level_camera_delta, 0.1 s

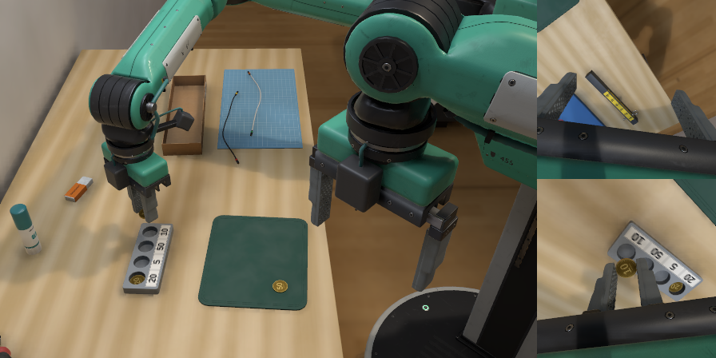R -204 621 661, 1 100 1, 72 0 -70, 23. L 98 384 364, 0 100 0, 72 0 -69, 110. Camera 688, 0 64 77, 100 0 0

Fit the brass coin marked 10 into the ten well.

R500503500500500500496 L500500500500500500500
